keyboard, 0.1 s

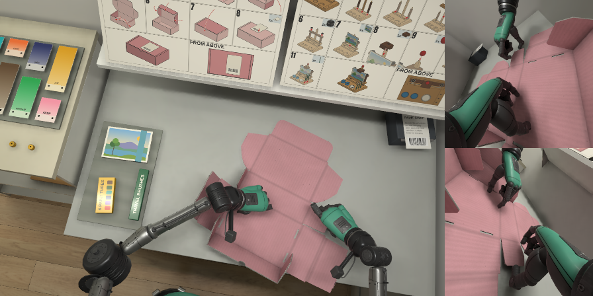R 300 1198 146, -7 97 21, -60 -21 77, 32, tips 14 14 108, 16 78 107, 6 44 75, -10 40 66, -22 39 59. L 98 1201 177, 1 100 0, -99 1 -12, 41, tips 14 -7 124, 15 -83 125, 7 -43 73, -10 -41 65, -21 -39 58. Base. Camera 2018, 0 95 30, 100 0 0

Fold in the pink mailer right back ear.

R> a5 r8 w1 x4 L> z3
